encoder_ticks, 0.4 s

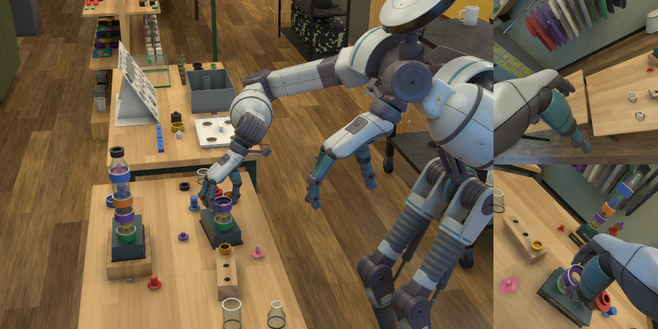R joints 80 54 -67 123 37 -78 63, 662 -174 138, 0 -1 -100, 100 5 0, 49, tips 22 21 153, 34 89 154, 9 91 153. L joints 102 75 -44 110 77 -89 30, 660 459 503, 1 0 -100, -100 0 -1, 119, tips 22 14 152, 30 -130 154, 6 -130 154. Torso joints 449. Base. Camera 1311 1374 1123, -38 -81 -45, -90 43 -1
2962,2667,1288,3453,2466,1165,2765,49,22,21,153,34,89,154,9,91,153,3211,2902,1543,3297,2927,1031,2384,119,22,14,152,30,-130,154,6,-130,154,449,0,0,2048

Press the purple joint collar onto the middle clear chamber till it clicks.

2960,2668,1288,3454,2465,1165,2765,52,22,19,152,34,92,154,9,94,153,3212,2902,1544,3297,2928,1030,2384,119,22,14,152,30,-130,154,6,-130,154,448,0,0,2048
